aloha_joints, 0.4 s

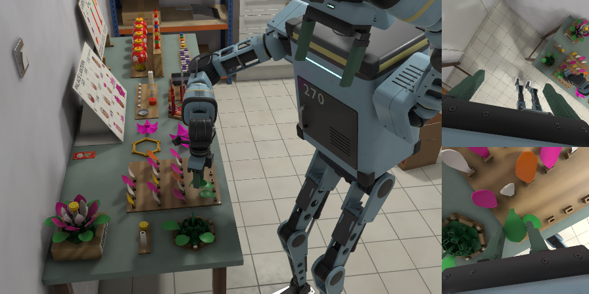R joints 72 39 -82 102 -119 85 -72, 435 -192 77, 4 -5 -100, -71 -70 1, 40. L joints -17 147 68 59 121 -115 25, 445 318 713, 21 0 -98, 0 -100 0, 110. Torso joints 496. Base. Camera 997 868 1084, -42 -69 -59, -85 52 0
[-0.300, 2.567, 1.179, 1.027, 2.118, -2.005, 0.434, 1.00, 1.250, 0.682, -1.423, 1.775, -2.076, 1.483, -1.261, 0.37, 0.496, 0.000, 0.000, 0.000]

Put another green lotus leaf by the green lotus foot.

[-0.300, 2.566, 1.179, 1.027, 2.118, -2.005, 0.434, 1.00, 1.348, 0.522, -1.503, 1.559, -1.870, 1.473, -2.177, 0.33, 0.496, 0.000, 0.000, 0.000]
